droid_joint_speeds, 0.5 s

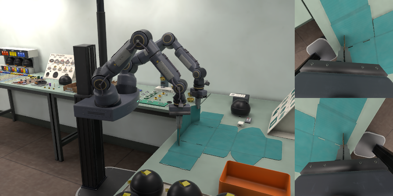R joints -14 49 -22 92 -5 41 73, 515 -211 894, 0 0 -100, -94 -33 0, 1. L joints -4 57 5 76 -30 53 79, 569 137 893, -1 0 -100, 80 -61 -1, 2. Torso joints 575. Base. Camera 761 -1514 1475, -30 91 -30, 95 31 -1

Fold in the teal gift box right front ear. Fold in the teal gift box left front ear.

[0.13, 0.03, 0.23, -0.13, -0.23, 0.09, -0.50, 1.00, 0.04, 0.09, 0.15, -0.14, -0.12, 0.11, -0.63, 1.00, 0.000, 0.000, 0.000, 0.000]
